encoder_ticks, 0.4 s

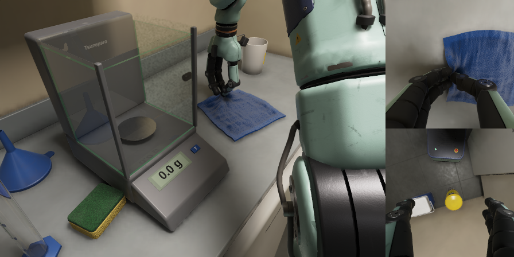R joints -32 44 4 79 -44 84 -69, 571 75 177, 0 0 -100, 0 100 0, 152, tips 0 -92 177, 15 90 178, -15 90 178. L joints 47 22 -22 91 -16 56 15, 296 761 43, 0 2 -100, 10 -100 -2, 0, tips 0 12 176, 15 -4 178, -15 -5 178. Torso joints 527. Camera -151 184 444, 40 68 -61, 86 -51 -2
1678,2546,2095,2949,1544,2999,1260,152,0,-92,177,15,90,178,-15,90,178,2583,2303,1799,3083,1871,2691,2216,0,0,12,176,15,-4,178,-15,-5,178,527

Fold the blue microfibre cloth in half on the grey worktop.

1678,2545,2095,2949,1544,2999,1260,152,0,-92,177,15,90,178,-15,90,178,2588,2324,1818,3031,1851,2685,2142,0,0,-13,162,15,15,167,-15,14,168,527
